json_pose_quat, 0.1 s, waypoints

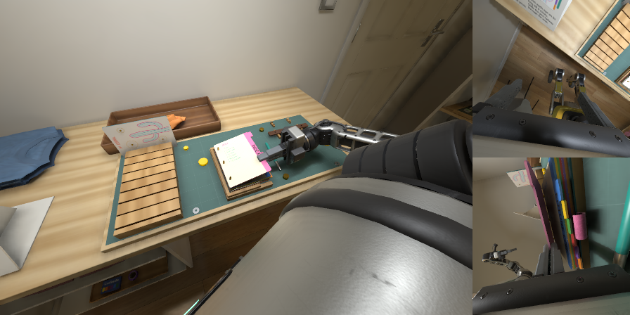R 282 -315 84, 36 91 -20, -7 -19 -98, 2. L 298 248 364, 0 0 -100, 0 -100 0, 110. Base. Head -41 48. Camera 99 -52 428, 51 -45 -74, -66 -75 0
{"right": {"position": [0.282, -0.315, 0.084], "rotation": [0.620, -0.761, 0.146, -0.119], "gripper": 0.002}, "left": {"position": [0.298, 0.248, 0.364], "rotation": [0.001, 1.000, 0.000, 0.000], "gripper": 0.110}, "base": [0.000, 0.000, 0.000], "head": [-0.722, 0.830]}

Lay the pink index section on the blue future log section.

{"right": {"position": [0.283, -0.314, 0.084], "rotation": [0.621, -0.761, 0.145, -0.120], "gripper": 0.014}, "left": {"position": [0.298, 0.249, 0.364]}, "head": [-0.717, 0.827]}
